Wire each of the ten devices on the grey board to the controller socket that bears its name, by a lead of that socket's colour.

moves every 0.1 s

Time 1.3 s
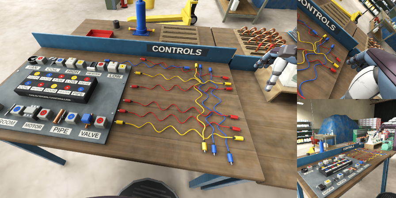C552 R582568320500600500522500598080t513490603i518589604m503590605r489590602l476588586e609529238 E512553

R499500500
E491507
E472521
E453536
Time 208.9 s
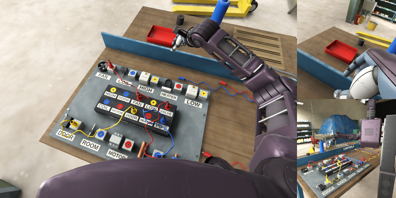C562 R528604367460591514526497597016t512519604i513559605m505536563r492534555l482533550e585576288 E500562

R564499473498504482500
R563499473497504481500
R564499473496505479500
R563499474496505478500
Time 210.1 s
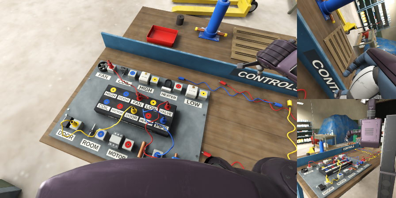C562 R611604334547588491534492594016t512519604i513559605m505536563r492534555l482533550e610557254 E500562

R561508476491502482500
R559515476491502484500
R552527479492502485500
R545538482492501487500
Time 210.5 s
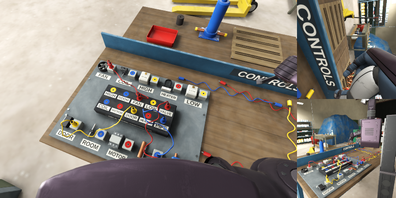C562 R636610323565573479535496594016t512519604i513559605m505536563r492534555l482533550e612555248 E500562

R533547487493501489500
R523550491494500491500e494522514
R513546495496500494500e492523516
R507535498499500496500e493518513
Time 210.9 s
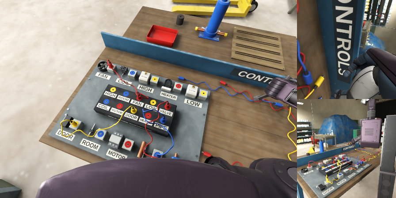C562 R648629319574561472535500594016t512519604i513559605m505536563r492534555l482533550e609563252 E500562

R503523498
R501513499
R500506499
hold
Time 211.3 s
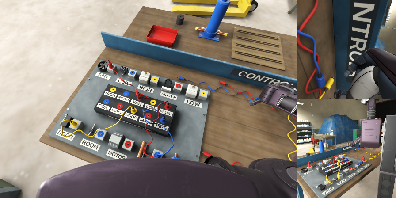C562 R650635318575560472535499594016t512519604i513559605m505536563r492534555l482533550e608566255 E500562

hold
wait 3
R498499500
hold
hold
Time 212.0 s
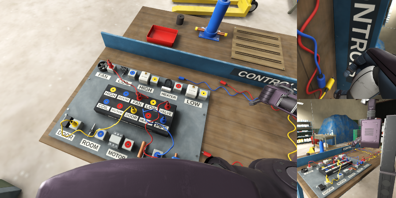C562 R649636318575560472535499594016t512519604i513559605m505536563r492534555l482533550e608567255 E500562

R499499500
hold
R499500500
R502507499500500501500
R504515499500501502500
R505519498500501503500
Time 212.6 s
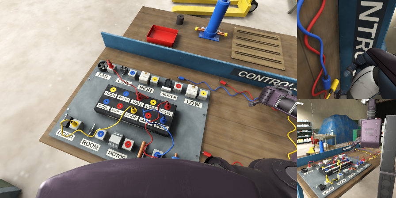C562 R651640318573562472536500593016t512519604i513559605m505536563r492534555l482533550e607568256 E500562

R505519498
R504517498500500501500
R503514498
R501508499
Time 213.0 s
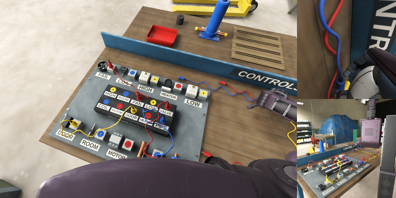C562 R653647317572563472536501593016t512519604i513559605m505536563r492534555l482533550e605572258 E500562

hold
hold
Rt501506500i500496500
hold
Rt500505500i499496500
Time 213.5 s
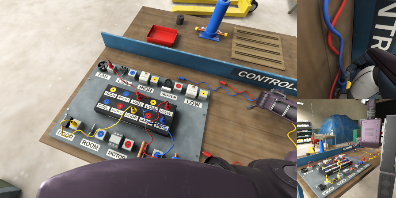C562 R652647317572563472536501593011t513523605i513557605m505536563r492534555l482533550e605573258 E500562

Rt500504500i500495500
Rt500504500
Rt500504500i501495500
Rt500504500i501495500
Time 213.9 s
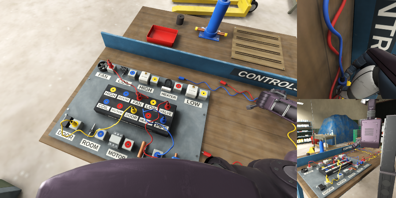C562 R652647317572563472536501593005t513527605i513553606m505536563r492534555l482533550e605573258 E500562

Rt500503499i500496499m500500499
Rt501507497i501492497m500500498r500500499l500500499
Rt501512495i501488495m501500497r500500497l501500498
R499498500t501512496
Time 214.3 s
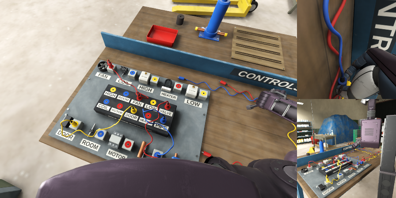C562 R653647317572563472536501593004t513527604i513551605m505536561r492534554l482533549e605573258 E500562

R499491500i502490497m500500497l501501498
R498482500m500500497r500500498l501500498
R493474500r500500498
R489471500i501489496m500500497r500500498l500500498
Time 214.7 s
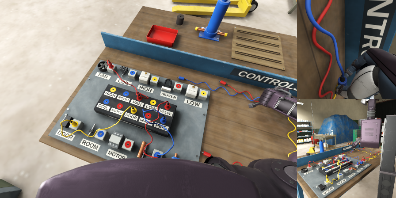C562 R651641317572563472536501593003t513528604i514552605m505537558r492534551l483533547e607569256 E500562

R488475500
R489482500m500500497r500500498l500500498
R493490500
hold
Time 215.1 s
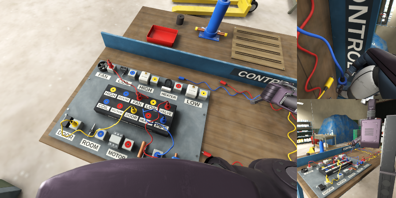C562 R648633318572563472536500593003t513528604i513551605m506537555r492534549l482533545e609565253 E500562

Rm500501498r500501498l500501499
R499500500
hold
hold
R491495500
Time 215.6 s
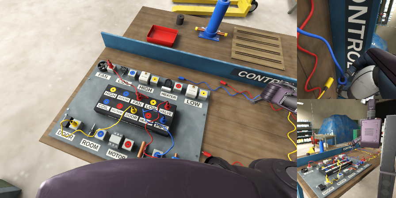C562 R647633318572563472536501593004t513528604i513551605m506538553r492535548l482534544e609565253 E500562

R481490501500500501500r499501499l500501499
R469484501501499504500
R460479501502497507500
R452475501502495510500
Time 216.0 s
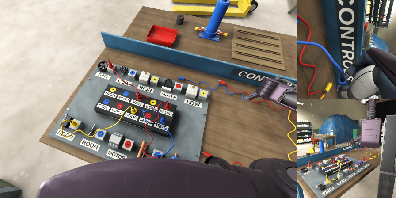C562 R634626318569568475533501594004t513528604i513551605m506538553r491536547l482535543e610561251 E500562

R449473501503494512500
R445471502503494514500
R444472502503493515500
R443474502503492517500
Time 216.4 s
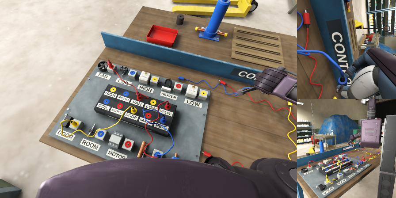C562 R611616320556582485523502597004t513528604i513551605m506538553r491536547l482535543e612556248 E500562

R441476502503491519500
R439479502503490520500
R437483502503490521500
R433488503502489523500
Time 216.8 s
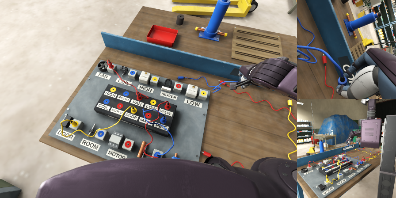C562 R586608321532595495509502600004t513528604i513551605m506538553r491536547l482535543e612554248 E500562

R431492503502488524500e497502512
R430495504501488524500
R428497504500488525500
R427500504499487524500
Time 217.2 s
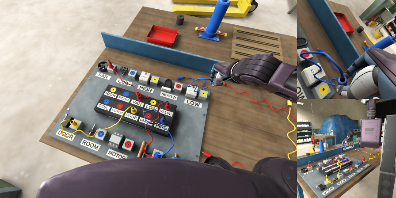C562 R556607323499600499491501600004t513528604i513551605m506538553r491536547l482535543e610557255 E500562

R428500504498487523500
R428500504497487522500
R428500505497488521500
R428500505496488520500e475524535
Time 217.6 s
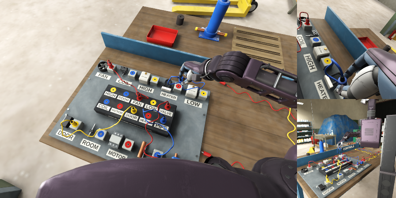C562 R526607325470595492473500596004t513528604i513551605m506538553r491536547l482535543e603567267 E500562

R428500505496488518500e471523536
R429501504495489516500
R429504504495490514500
R433510504495491512500
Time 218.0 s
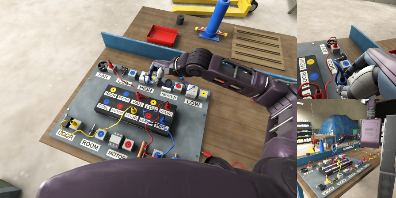C562 R496608326453586479459499591004t513528604i513551605m506538553r491536547l482535543e589577283 E500562

R438517503496492510500
R447527503497493508500
R458533502497495506500
R469533502498497504500
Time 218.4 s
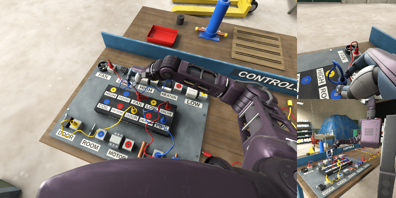C562 R476619328446579470450499587004t513528604i513551605m506538553r491536547l482535543e573588290 E500562

R479530501499499502500
R488522500500500501500
R494513500
R497506499
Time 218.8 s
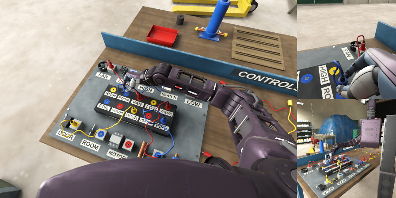C562 R471627328445578469450499586004t513528604i513551605m506538553r491536547l482535543e567593290 E500562

Re500497502
hold
hold
R500500500
hold
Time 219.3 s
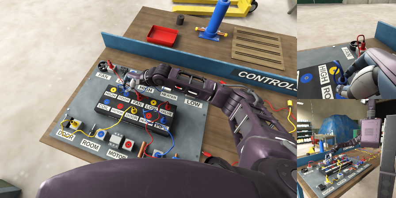C562 R471627328445578469450499587004t513528604i513551605m506538553r491536547l482535543e567592290 E500562

R500501499500500499500
R500503498
R500505498
R500506499
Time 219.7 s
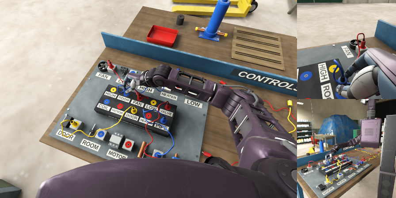C562 R472628328446578469450499586004t513528604i513551605m506538553r491536547l482535543e567592290 E500562

R499505499
R499504499
R499503499
R499503499501500500500
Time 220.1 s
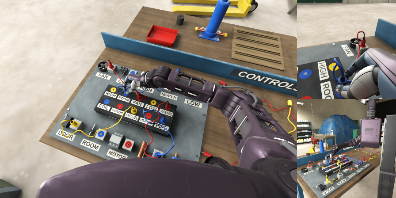C562 R472630328446578469450499586004t513528604i513551605m506538553r491536547l482535543e567593290 E500562

hold
hold
hold
R499502500499500499500t501517494i503484494
Rt501522491i504480491
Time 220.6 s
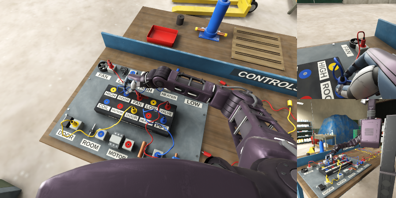C562 R472630328446578470450499586003t513528604i513551605m506538553r491536547l482535543e567593290 E500562

R499503500i504479491r500501500
R499504499
R499505499501500500500
R499505499
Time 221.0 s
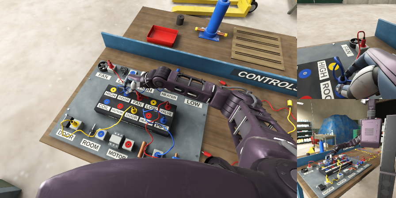C562 R471630328445578470450498586003t514529604i513551605m506538553r491536547l482535543e566593290 E500562

hold
hold
R500504499501500500500
hold
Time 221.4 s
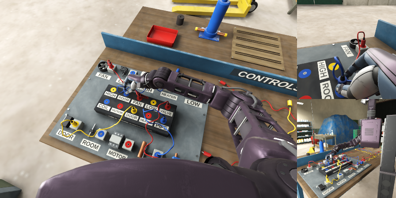C562 R472630328445578471450496586003t514529604i513551605m506538553r491536547l482535543e567594289 E500562

R500505499501500500500
R499506499
R499507499501500500500
Ri504478490
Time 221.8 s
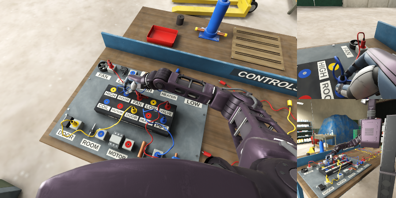C562 R472631328444578472450495586003t515529604i513551605m506538553r491536547l482535543e567594289 E500562

hold
hold
R500502500t499511496i501488496
R500499500t499500500i499500500
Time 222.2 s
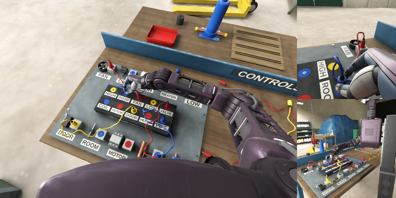C562 R472631328444578472450495586003t515528604i514551605m506538553r491536547l482535543e567594288 E500562

R499498500500500500500t500498500i499502500
R499498500t500497500i499504500
R502493502498500499500i500503500
R504489504495499497500t500498500
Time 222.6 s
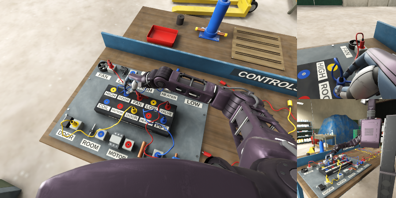C562 R473629329445578471450497586008t514525604i513555605m506538553r491536547l482535543e568593289 E500562

R503491503t499498500m500499503r500500501l500499501
Rt499497500m500500505r500498505l500499503
R499499499m500500505r500499504
R499499499t499498500m500500505r500498506l501499505
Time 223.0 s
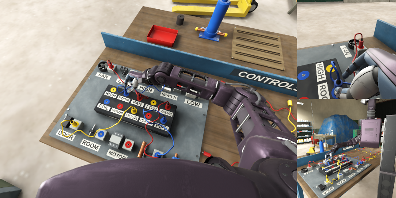C562 R473627329446578468449500586011t514523604i513556605m506537557r491535551l482534546e568591290 E500562

R498499499i499501500m500500504l500500503
R495499498500501499500m500499503r500499504
R492498497m500500502l500500501
hold
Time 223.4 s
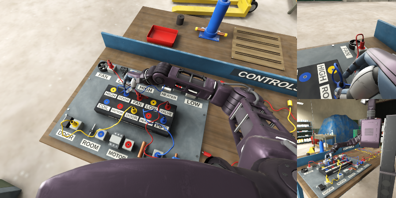C562 R472627328447579469450500586012t513522604i512557605m506536561r492534555l482534548e567591291 E500562

Rm500500501
R499500499l500500501
R499500499t499504501i500495500l501499501
hold
Ri501495500
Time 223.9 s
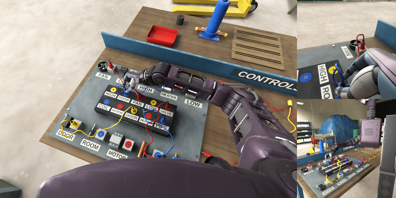C562 R472627328447579469450500586007t512525605i513553605m506536562r492534555l482533550e566591291 E500562

Rt500505500i501494500
Rt500506500
Rt500506500i500495500
Rt500506500i500494500
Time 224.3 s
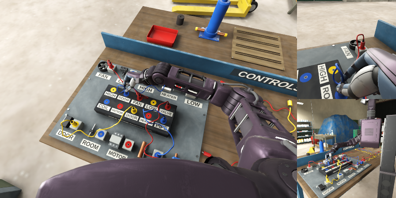C562 R472627328447579469450500586000t512530605i513548606m506536562r492534555l482533550e566591291 E500562

Rt500507500
Rt501505498i501496498
Rt501509496i502491496m500500499r500500498l500500499
Rt501516495i502485495m500500497l500500498
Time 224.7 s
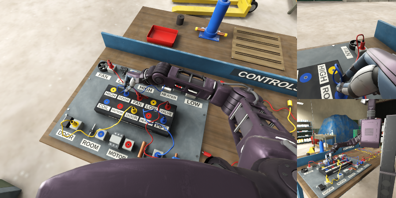C562 R472627328447579469450500586000t513530605i514545606m506536561r492534555l482533549e566591291 E500562

Rt501518495i502485495r500500497
R499501499m500500497l501500498
R498503498m500500497r500500498l501501498
hold
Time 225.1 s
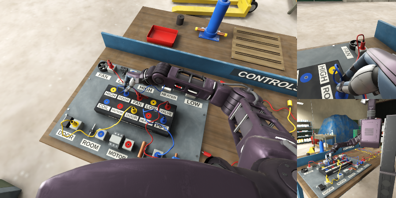C562 R471627328446579469450500586000t513531606i514545606m506536557r492533552l483533547e566591291 E500562

R498503499m500500497r500500498l500500498
hold
Rm500500497r500500498l500500498
hold
R499504499m500501498r500501498
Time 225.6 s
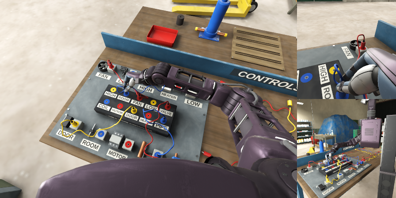C562 R471627328447579469450500586000t513531606i514545606m506537554r492533550l482533544e566592291 E500562

R499507499
R500510499
R500512499
R500512500r500501499l500501499
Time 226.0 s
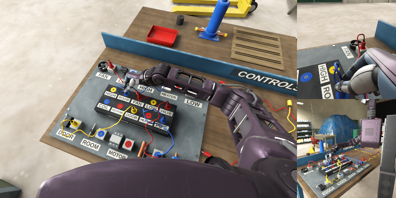C562 R471628329446578469450499586000t516530606i514545606m506537553r492534549l482534544e566592291 E500562

R500511499
hold
hold
hold
R501512499r499501499l500501500
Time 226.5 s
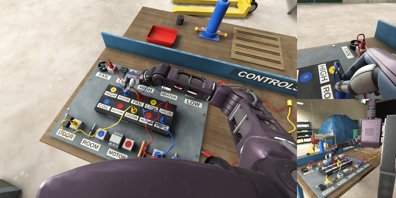C562 R471628329446578469450499586000t516530606i514545606m506537553r492535548l482534543e566592291 E500562

R501513499
R501513499
R501513499
hold
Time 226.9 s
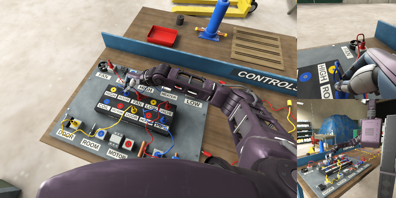C562 R471628329445578469450499586000t517531606i514545606m506537553r491536547l482535543e566592291 E500562

hold
R501514498
R501515499
R500513499
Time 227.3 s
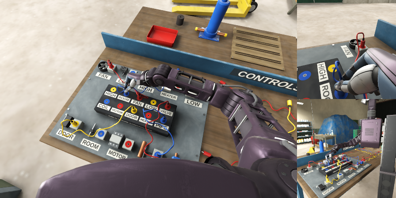C562 R472629329446578469450499586000t517530606i514545606m506537553r491536547l482535543e566593291 E500562

hold
hold
R500504499500500499500
R499497499t497511496i501493497m500500502r500500501l500499501
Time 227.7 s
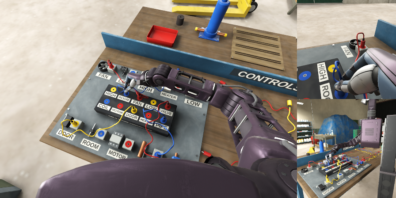C562 R472629329446578470450499586000t516531606i514545606m506537553r491536547l482535543e566593291 E500562

R499497500t496498498i499505499m500499506r500499503l500499503
R499497500t497490498i499513499r501498507l501499504
R499498500t498489498i499514499m500500505l501498505
Rt499490499m499501503
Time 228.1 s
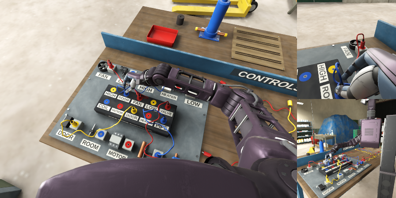C562 R472628328446578469450499586009t513524604i513555605m506537559r492534553l482534547e567592290 E500562

Rt500495500i500504500m500500502r500500502
Ri500501500m500500502r500500502l500500502
hold
Rt500501500l500500501
Rm500500501
R499501499
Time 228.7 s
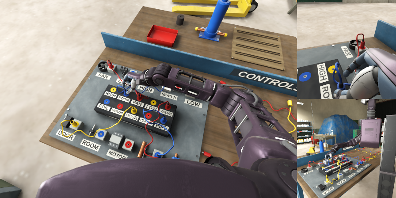C562 R472628328446578469450499586016t513520604i513560605m506537562r492534556l482533550e567592290 E500562

hold
hold
hold
R504491502
R510480505
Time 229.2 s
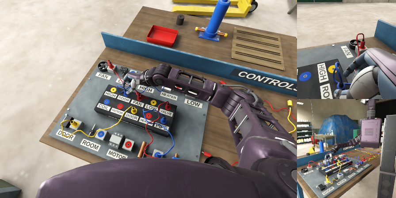C562 R472627329446578469450499586016t513520604i513560605m506537562r492534556l482533550e567592290 E500562

R513467507501500500500
R513457505504499498500
R515449503512495493500
R519448501521492487500
